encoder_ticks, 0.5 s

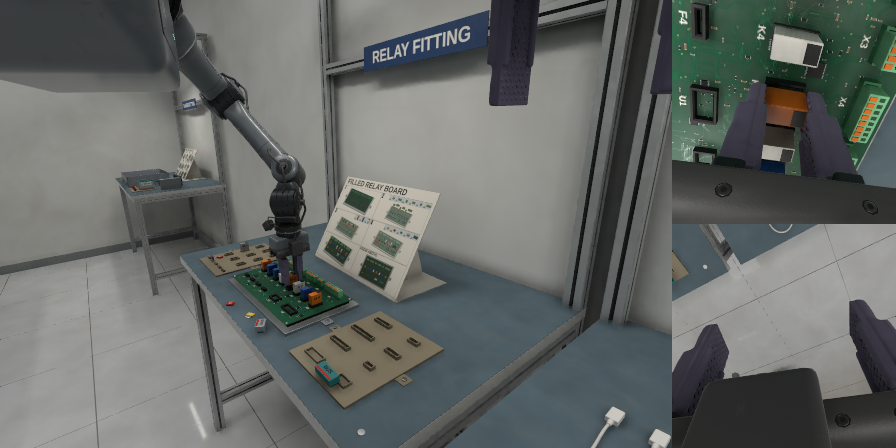R joints -8 131 7 137 -56 24 150, 329 -360 462, 0 0 -100, 0 -100 0, 94. L joints 46 62 -100 102 -44 -29 46, 283 344 48, 0 1 -100, 96 27 0, 28. Torso joints 619. Base. Camera 115 -525 443, 31 91 -28, 94 -34 -4
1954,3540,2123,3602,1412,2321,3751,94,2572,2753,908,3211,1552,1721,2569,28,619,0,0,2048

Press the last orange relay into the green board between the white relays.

1956,3540,2123,3602,1411,2322,3750,94,2559,2738,905,3185,1572,1724,2556,0,618,0,0,2048
